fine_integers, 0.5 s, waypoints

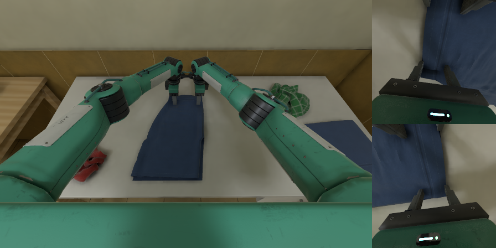R 771 -67 817, 0 1 -100, 100 0 0, 55. L 770 61 817, 0 0 -100, -100 0 0, 55. Base. Head 0 54. Camera 129 0 1476, 58 0 -82, 0 -100 0
77092,-6741,81722,-22174,-22225,-91,5487,77014,6108,81747,-22170,22226,-33,5488,0,0,0,4,9503

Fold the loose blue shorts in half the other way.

76698,-6889,81347,-22161,-22233,-76,4840,76644,6095,81468,-22179,22233,-14,5087,5,6,-2,-13,9501
